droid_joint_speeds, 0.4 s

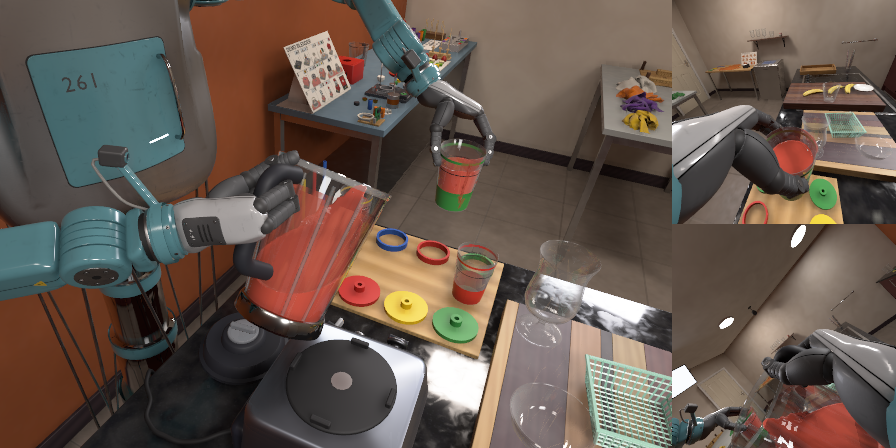R joints 34 33 -56 104 71 3 58, 465 24 393, 0 100 6, 98 -1 18, 0, tips 45 53 117, 21 40 66, 5 40 64. L joints 95 78 -112 113 36 -46 119, 506 391 313, 41 -39 -83, -70 -72 0, 66, tips 15 -6 124, 21 -87 125, 4 -87 125. Torso joints 571. Base. Camera 793 -310 651, -51 65 -56, 76 64 5

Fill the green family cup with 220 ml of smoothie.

[0.00, 0.00, -0.01, 0.00, 0.00, 0.01, 0.00, 1.00, 0.000, 0.000, 0.000, 0.000, 0.000, 0.000, 0.000, 0.000, 0.000, -0.21, -0.11, -0.18, -0.54, -0.31, 0.39, 0.41, 0.47, 0.000, 0.000, 0.000, 0.000, 0.000, 0.000, 0.000, 0.000, 0.000, 0.001, 0.000, 0.000, 0.000]
